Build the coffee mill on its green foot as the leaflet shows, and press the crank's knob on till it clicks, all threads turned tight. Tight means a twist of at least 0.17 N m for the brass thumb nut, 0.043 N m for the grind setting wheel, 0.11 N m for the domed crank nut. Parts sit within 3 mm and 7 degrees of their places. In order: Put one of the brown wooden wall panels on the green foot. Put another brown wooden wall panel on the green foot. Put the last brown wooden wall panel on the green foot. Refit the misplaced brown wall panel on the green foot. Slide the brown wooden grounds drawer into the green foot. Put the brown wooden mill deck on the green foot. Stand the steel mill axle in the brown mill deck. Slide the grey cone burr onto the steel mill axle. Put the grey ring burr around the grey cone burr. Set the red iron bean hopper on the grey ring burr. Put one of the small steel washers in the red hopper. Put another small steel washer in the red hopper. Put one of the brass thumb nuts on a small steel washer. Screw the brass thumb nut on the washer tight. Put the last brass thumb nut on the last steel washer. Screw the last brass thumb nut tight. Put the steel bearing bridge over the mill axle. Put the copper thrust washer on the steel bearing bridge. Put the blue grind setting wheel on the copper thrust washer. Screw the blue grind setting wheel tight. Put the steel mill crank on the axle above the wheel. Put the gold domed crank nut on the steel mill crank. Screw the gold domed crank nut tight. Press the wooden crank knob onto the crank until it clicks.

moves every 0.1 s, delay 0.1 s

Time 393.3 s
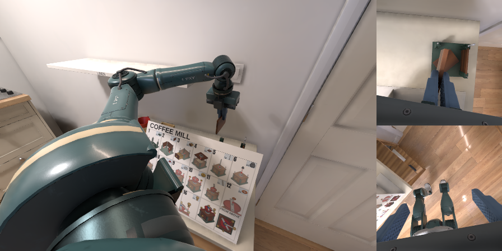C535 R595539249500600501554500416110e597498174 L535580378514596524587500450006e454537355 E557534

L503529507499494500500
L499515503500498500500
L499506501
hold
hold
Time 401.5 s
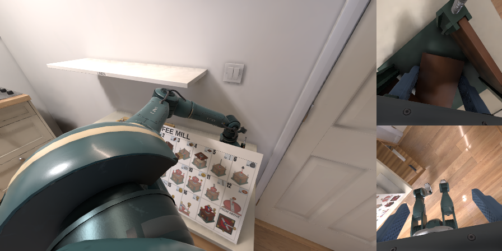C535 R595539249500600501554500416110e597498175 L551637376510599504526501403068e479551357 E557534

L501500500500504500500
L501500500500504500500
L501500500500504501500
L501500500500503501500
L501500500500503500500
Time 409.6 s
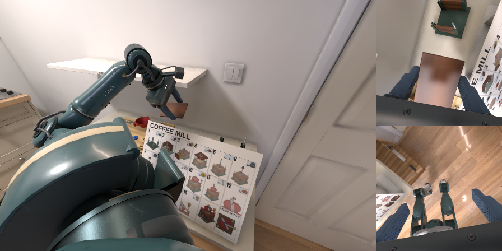C535 R595539249500600501554500416110e597498175 L485563368540586532471545415068e411561323 E557534

L446503522504498504500
L446507523504498504500
L448513524503498505500
L451520523501499506500
L457530521498499507500
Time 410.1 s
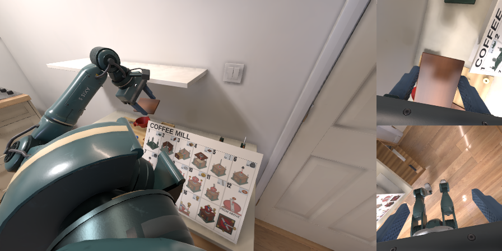C535 R595539249500600501554500416110e597498175 L456566380533586538470548418068e405565310 E557534

L463539518495499508500e497501492
L472547514492500508500e500501499
L481553510490500508500e501499503
L490556507488500507500e502496508
L497556504486501506500e504495513
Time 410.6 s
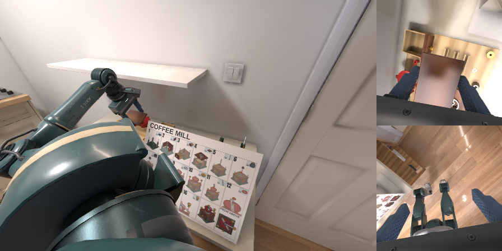C535 R595539249500600501554500416110e597498174 L438588388521594528464534413068e403565307 E557534

L502556501484501506500e508495521
L505555499484501506500e511496525
L507550498485501505500e512497524
L507543498488501503500e512498521
L504535499e508501513
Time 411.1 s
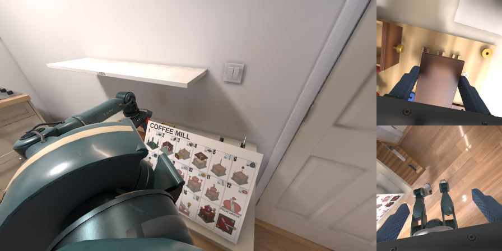C535 R595539249500600501554500416110e597498174 L439617388511599500460504408068e408563318 E557534

L502526500499500500500e504503505
L500514499500500500500
L500504500
hold
hold
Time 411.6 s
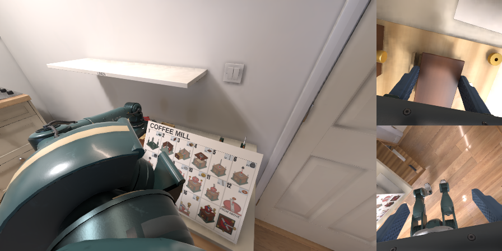C535 R595539249500600501554500416110e597498175 L440629388509599494460498408068e410563321 E557534

L501507500
L501513500500500499500
L500513501
L500509500500500499511
L500505500
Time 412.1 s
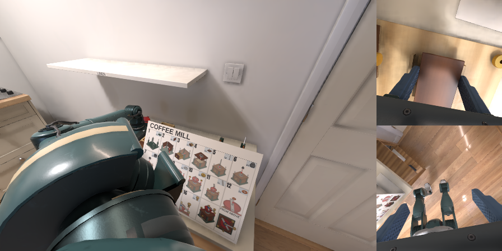C535 R595539249500600500554500416110e597498174 L440633388510599494460499408068e411564322 E557534

hold
hold
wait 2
L500492500500497499531
L500485500500493499500e497502495
L499489499499486497500e497505493
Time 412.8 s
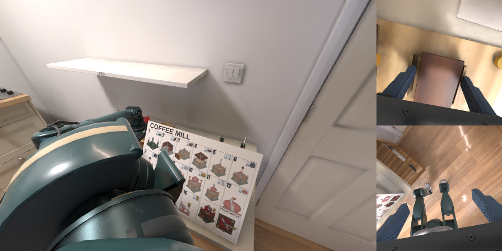C535 R595539249500600500554500416110e597498174 L440634388511599494461499408084e410564322 E557534

L500496499499478496500e497507491
L499500499499473495500e496507490
L499500500499473494500
L498500500500473494500e496510487
L499500501500472495500
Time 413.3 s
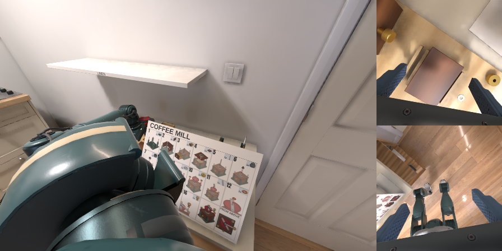C535 R595539249500600500554500416110e597498175 L440631388520598499500499400110e408567317 E557534

L499500500501472495500
L498500500502472495500e495510483
L498500500502472495500
L498500501502472495500e497510483
L497500501503473495500
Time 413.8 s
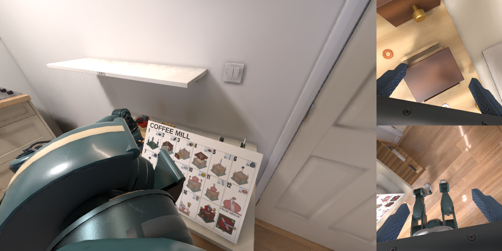C535 R595538249500600500554500416110e597498175 L439631388526596514550499413110e406572308 E557534

L497500502503473496500
L496500501503473496500e493493487
L497500501504474497500e490483490
L497500500503479498500e491482494
L498500500502485498500e494485497
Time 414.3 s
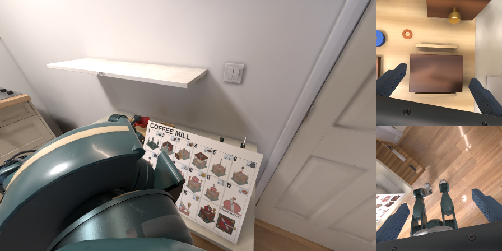C535 R595539249500600500554500416110e597498175 L437631389520593532586499448110e403571301 E557534

L499500500501492499500
hold
hold
hold
L500507501e499493504
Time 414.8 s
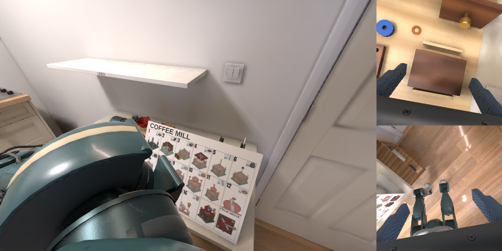C535 R595539249500600500554500416110e597498175 L437631389517592536592499461110e401567300 E557534

L500514501500500501500e499489508
L500515500500501502500e500494507
L500511500e500499502
L499506500
hold
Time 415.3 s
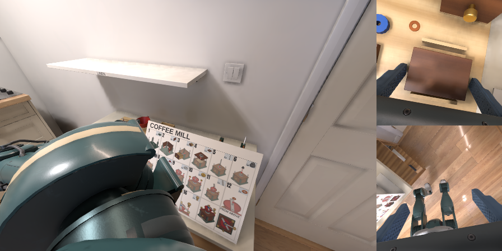C535 R595539249500600501554500416110e597498175 L437636389515592536592501460110e401564302 E557534

hold
L501500500500500500460
L501500500500500500460
L500500500500500500460
L500500500500500500460
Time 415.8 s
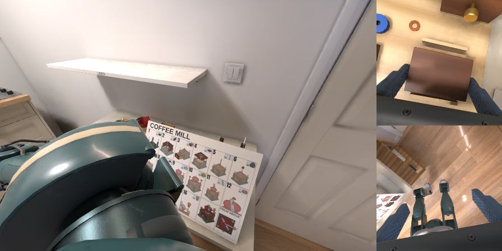C535 R595539249500600501554500416110e597498175 L437637389515592536592501460098e401564302 E557534

L500500500500500500490
L500500500500500500490
L500500500500500500490
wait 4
L500496499498500501500
L499492499495500502500
L499492499490500505500
L499495498485500507500
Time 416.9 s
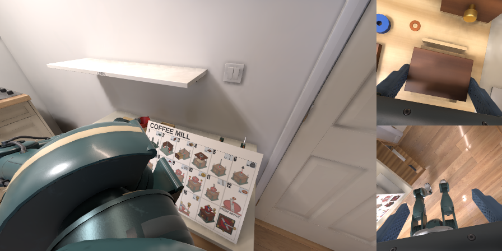C535 R595539249500600501554500416110e597498175 L436635389513594532592500460098e401563304 E557534

L500496498483500508500
L499495498482500508500
L498494497482500508500e515492530
L498494497482500508500
L499494498482500508500
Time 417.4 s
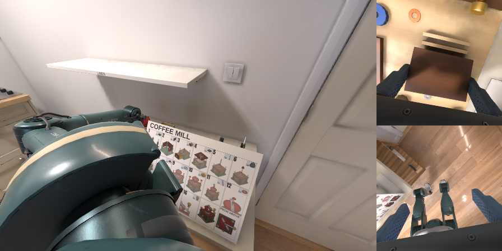C535 R595539249500600501554500416110e597498175 L436631388499600500592501460098e407556320 E557534

L499494498482500508500
L499494497483500508500
L498494497484500507500
L499494498487500506500
L500496499491501504500
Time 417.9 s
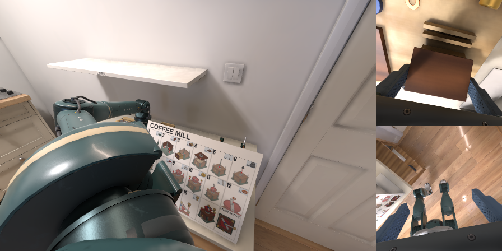C535 R595539249500600501554500416110e597498175 L435628386487594469592500460098e419551335 E557534

L500498500496500503500
L499499500499500501500
hold
hold
L503507505
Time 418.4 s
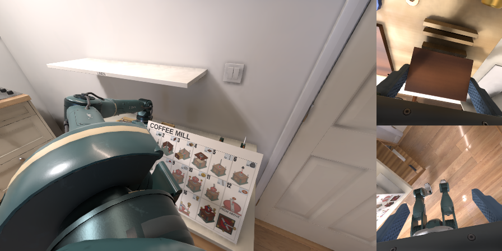C535 R595539249500600501554500416110e597498175 L435627386483592464591500460098e423549339 E557534

L504514510500499500500
L503512509501499500500
L502507506502500499500e505497504
L501505503503500498500e500496502
L501504502503500498500
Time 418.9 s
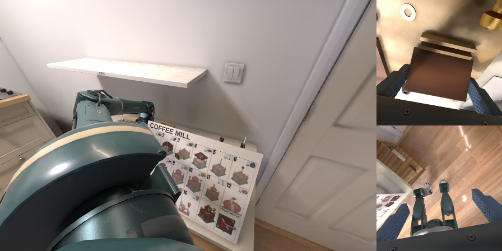C535 R595539249500600501554500416110e597498175 L437632390485592465592500460098e428548343 E557534

L501503501
hold
hold
hold
L500500500500500501512
hold
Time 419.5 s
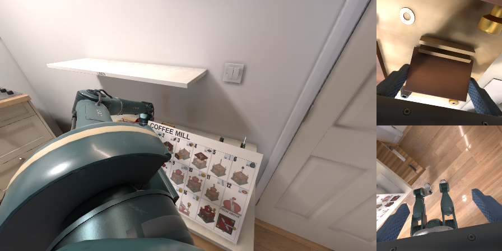C535 R595539249500600500554500416110e597498175 L437633390486593467592500460098e428547343 E557534

L500500500500500500500
hold
hold
hold
L501489502
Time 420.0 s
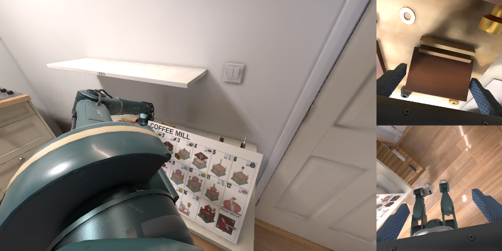C535 R595539249500600501554500416110e597498175 L437633390485593467592500460110e428547343 E557534

L502478503
L502474503501496498500
L502477501501491496500
L503486499503482493500
L503494496504475491500
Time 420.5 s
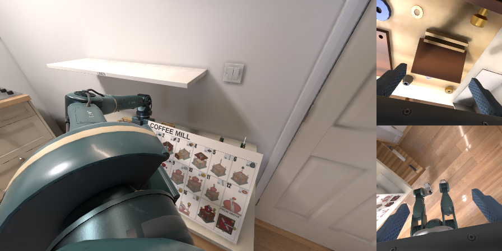C535 R595539249500600500554500416110e597498175 L438622391493594468595497469110e424547340 E557534

L503497495506471490500
L503497496507471490500e475508474
L502498497508471490500e475510471
L502498498509471491460
L501499498510471493460
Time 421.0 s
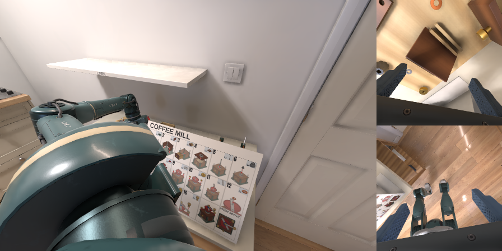C535 R595539249500600500554500416110e597498175 L439621389523596485596480520110e412550328 E557534

L500499498510471494460e479507464
L499499498511471494460
L498500499511471495463e484505464
L497500499511470497500
L497500499511470499500e490500471
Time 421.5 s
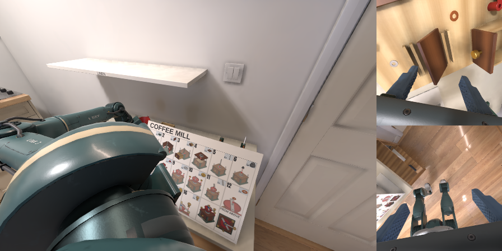C535 R595538249500600500554500416110e597498175 L439621388531593520571463561068e401553309 E557534

L496499498512471500500
L496499498511473500500
L496499498509478501500
L497499499506483501500
L498500499503491500500e499499496
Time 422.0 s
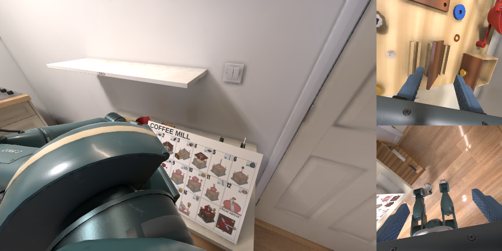C535 R595539249500600500554500416110e597498175 L436620387513586549538450578054e397552297 E557534

L499500500501497500500
hold
hold
L501509505500500501500
L502518511500499501500
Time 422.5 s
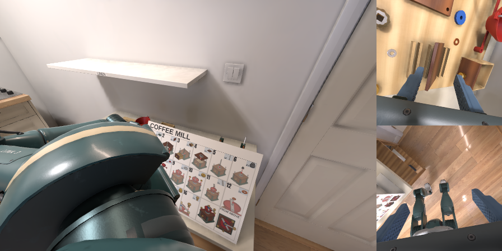C535 R595539249500600501554500416110e597498175 L436621388510585551534449579054e397552296 E557534

L502519512500499501500
L501515509
L500508504500500501500
hold
L500500500
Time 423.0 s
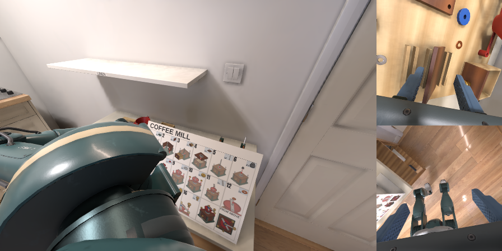C535 R595539249500600501554500416110e597498174 L437628392508586551534449579054e399555302 E557534

L500500500500500500460
L500500500500500500460
L500500500500500500460
L500500500500500500460
hold
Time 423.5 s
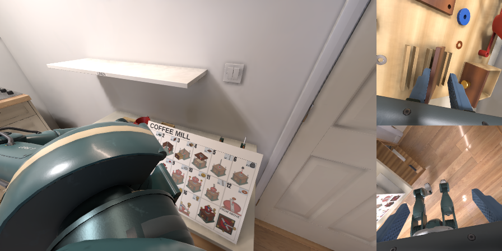C535 R595539249500600501554500416110e597498175 L437628392508586551534450579027e399555302 E557534

hold
hold
hold
hold
hold
Le500505498
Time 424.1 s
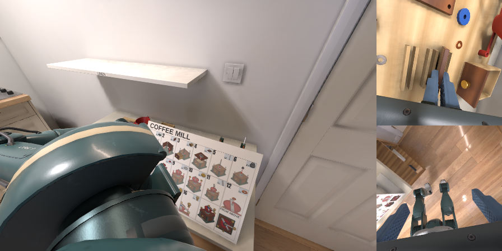C535 R595539249500600501554500416110e597498175 L437628392508586551534449579006e399555302 E557534

Le501516494
Le502524491
L500500501e504527491
L499499501e505527491
Le505521493
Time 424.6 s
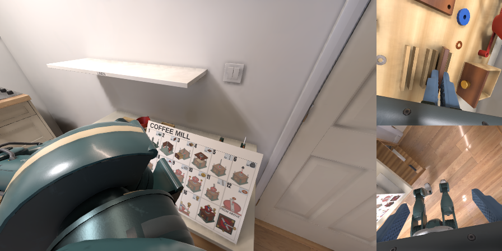C535 R595539249500600501554500416110e597498175 L437628392508586551534450580006e400563299 E557534

hold
hold
hold
hold
L500490499e496489500
L500480499500499501500e494479503
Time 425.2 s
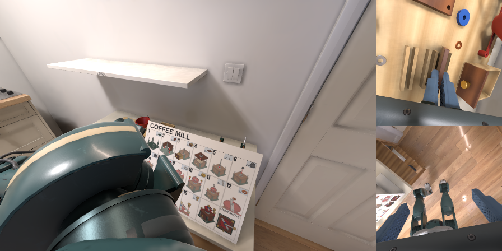C535 R595539249500600500554500416110e597498174 L437628392508586551534450580006e401569297 E557534

L500472503498499505500e496477511
L501467508497498509500
L503459510497497512500
L504452509497496513500
L508449505500497509500e505487519
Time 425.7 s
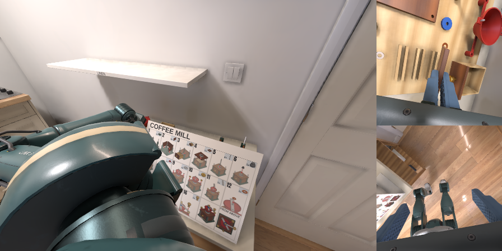C535 R595538249500600500554500416110e597498174 L437612394496588548537456582006e400557304 E557534

L514449500503499503500e502494508
L521451493507502496500e499501497
L528455488509504490500e497507490
L535460484509505485500e498511490
L540465481508505483500e500514493
